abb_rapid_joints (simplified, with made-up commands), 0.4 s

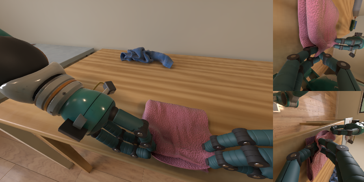R joints 63 80 -92 132 116 -12 -68, 277 -96 46, 2 82 -58, -1 58 82, 0, tips 0 -9 147, 12 7 148, -12 8 148. L joints 72 66 -99 132 -128 9 3, 268 24 40, -1 -82 -57, 0 -57 82, 0, tips 0 8 147, 12 -10 148, -12 -2 147. Torso joints 470. Base. Head 14 39. Camera 191 21 231, 75 19 -63, 25 -97 0
T_ROB_R: MoveAbsJ [62.7,79.7,-91.7,132.0,116.3,-11.5,-68.1], v10, fine, tool0;
T_ROB_R: g_MoveTo 0.0;
T_ROB_R: Set_thumb [0.0,-8.7,146.6];
T_ROB_R: Set_index [11.5,6.9,147.8];
T_ROB_R: Set_middle [-11.5,7.6,147.7];
T_ROB_L: MoveAbsJ [71.5,66.1,-99.2,132.0,-128.3,9.0,2.7], v10, fine, tool0;
T_ROB_L: g_MoveTo 0.0;
T_ROB_L: Set_thumb [0.0,8.2,146.6];
T_ROB_L: Set_index [11.5,-9.7,148.0];
T_ROB_L: Set_middle [-11.5,-2.0,146.8];
Set_torso [469.6];
Set_base [0.0,0.0,0.0];
Set_head [14.3,39.0];

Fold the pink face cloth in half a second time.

T_ROB_R: MoveAbsJ [63.4,80.6,-91.3,132.7,116.5,-12.1,-67.4], v20, fine, tool0;
T_ROB_R: Set_thumb [0.0,4.2,141.0];
T_ROB_R: Set_index [11.5,-2.9,143.2];
T_ROB_R: Set_middle [-11.5,-2.4,143.2];
T_ROB_L: MoveAbsJ [73.2,67.2,-99.9,133.1,-127.1,8.8,2.6], v30, fine, tool0;
T_ROB_L: Set_thumb [0.0,-4.8,141.6];
T_ROB_L: Set_index [11.5,1.3,144.0];
T_ROB_L: Set_middle [-11.5,2.0,143.8];
Set_base [-0.1,0.0,0.0];
Set_head [14.2,39.0];
